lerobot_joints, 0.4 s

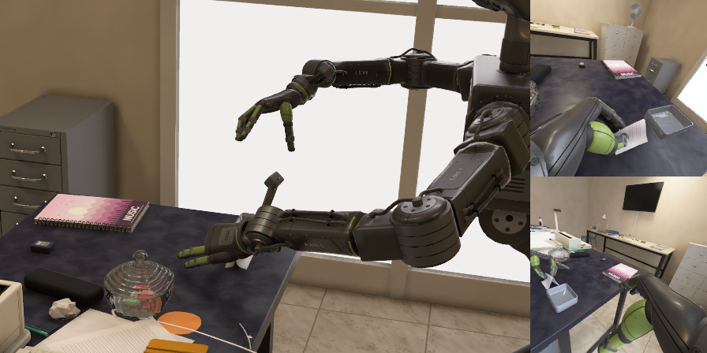R joints 74 57 -74 103 -87 35 -159, 531 -119 138, 0 55 -83, 88 40 27, 96, tips 15 -12 123, 21 106 124, 4 106 125, -13 107 122, -28 104 102. L joints 58 71 -76 98 116 -26 13, 504 245 29, -4 -72 -70, -100 5 0, 4, tips 18 -37 124, 21 -57 126, 4 -56 126, -17 -145 97, -39 -123 85. Torso joints 290. Camera 130 1742 756, 20 -92 -35, -97 -23 4
{"right_j1.pos": 73.6, "right_j2.pos": 56.5, "right_j3.pos": -74.2, "right_j4.pos": 103.1, "right_j5.pos": -87.2, "right_j6.pos": 35.0, "right_j7.pos": -158.8, "right_grip.pos": 100, "right_thumb_x.pos": 15.0, "right_thumb_y.pos": -12.0, "right_thumb_z.pos": 123.1, "right_index_x.pos": 21.1, "right_index_y.pos": 105.6, "right_index_z.pos": 124.2, "right_middle_x.pos": 4.0, "right_middle_y.pos": 106.3, "right_middle_z.pos": 125.3, "right_ring_x.pos": -12.5, "right_ring_y.pos": 106.7, "right_ring_z.pos": 121.6, "right_little_x.pos": -28.1, "right_little_y.pos": 104.4, "right_little_z.pos": 102.2, "left_j1.pos": 57.5, "left_j2.pos": 70.5, "left_j3.pos": -75.6, "left_j4.pos": 97.5, "left_j5.pos": 116.1, "left_j6.pos": -25.9, "left_j7.pos": 12.7, "left_grip.pos": 4, "left_thumb_x.pos": 18.1, "left_thumb_y.pos": -37.4, "left_thumb_z.pos": 124.3, "left_index_x.pos": 20.9, "left_index_y.pos": -57.0, "left_index_z.pos": 126.4, "left_middle_x.pos": 4.3, "left_middle_y.pos": -55.9, "left_middle_z.pos": 125.7, "left_ring_x.pos": -17.4, "left_ring_y.pos": -145.1, "left_ring_z.pos": 97.3, "left_little_x.pos": -38.7, "left_little_y.pos": -123.2, "left_little_z.pos": 84.6, "t1.pos": 289.8}

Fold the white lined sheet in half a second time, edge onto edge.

{"right_j1.pos": 73.6, "right_j2.pos": 56.6, "right_j3.pos": -74.2, "right_j4.pos": 103.1, "right_j5.pos": -87.2, "right_j6.pos": 35.0, "right_j7.pos": -158.8, "right_grip.pos": 100, "right_thumb_x.pos": 14.9, "right_thumb_y.pos": -12.0, "right_thumb_z.pos": 123.1, "right_index_x.pos": 21.1, "right_index_y.pos": 105.6, "right_index_z.pos": 124.3, "right_middle_x.pos": 3.9, "right_middle_y.pos": 106.3, "right_middle_z.pos": 125.3, "right_ring_x.pos": -12.6, "right_ring_y.pos": 106.7, "right_ring_z.pos": 121.6, "right_little_x.pos": -28.2, "right_little_y.pos": 104.3, "right_little_z.pos": 102.2, "left_j1.pos": 58.8, "left_j2.pos": 71.1, "left_j3.pos": -75.6, "left_j4.pos": 98.4, "left_j5.pos": 114.9, "left_j6.pos": -26.9, "left_j7.pos": 14.8, "left_grip.pos": 0, "left_thumb_x.pos": 18.5, "left_thumb_y.pos": -39.6, "left_thumb_z.pos": 123.7, "left_index_x.pos": 21.4, "left_index_y.pos": -54.5, "left_index_z.pos": 125.9, "left_middle_x.pos": 4.5, "left_middle_y.pos": -54.7, "left_middle_z.pos": 125.2, "left_ring_x.pos": -17.3, "left_ring_y.pos": -145.3, "left_ring_z.pos": 97.2, "left_little_x.pos": -38.2, "left_little_y.pos": -122.9, "left_little_z.pos": 85.0, "t1.pos": 289.8}
